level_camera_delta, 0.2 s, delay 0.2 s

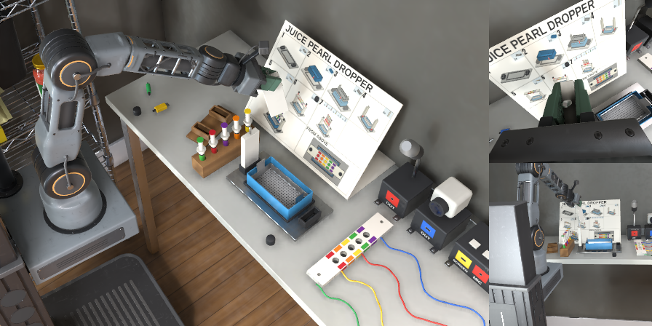R 69 1189 1213, 82 51 26, 30 0 -95, 16. Base. Camera 1471, 0 78 62, 100 0 0

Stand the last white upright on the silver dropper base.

R531524415495472511484 B500500500
